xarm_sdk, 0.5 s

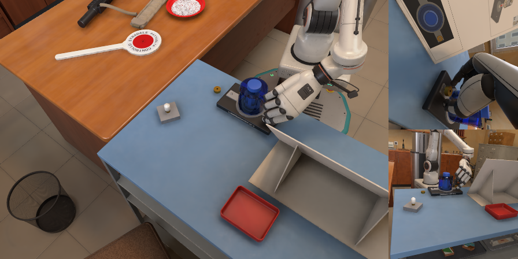R 549 -63 51, -14 -57 -81, 96 -27 2, 24, tips 21 36 176, 22 99 178, 9 62 106, -14 57 94, -30 55 84. Base. Camera 1239 -5 926, -50 -26 -82, -39 92 -5
arm.set_servo_cartesian([549.0, -63.4, 51.4, 178.7, 35.8, 73.5])
arm.set_gripper_position(148)
arm.move_thumb(21.3, 35.6, 176.3)
arm.move_index(21.7, 99.0, 178.5)
arm.move_middle(8.8, 62.2, 105.8)
arm.move_ring(-14.2, 57.0, 94.0)
arm.move_little(-30.2, 55.5, 84.4)
base.move(0.0, 0.0, 0.0)

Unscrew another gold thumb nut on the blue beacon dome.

arm.set_servo_cartesian([550.5, -51.3, 51.2, 178.7, 36.3, 55.2])
arm.set_gripper_position(110)
arm.move_thumb(21.4, 38.6, 176.2)
arm.move_index(21.7, 93.0, 177.5)
arm.move_middle(8.7, 62.2, 105.9)
arm.move_ring(-14.3, 56.9, 93.4)
arm.move_little(-29.7, 55.6, 83.9)
base.move(-0.1, 0.1, 0.0)
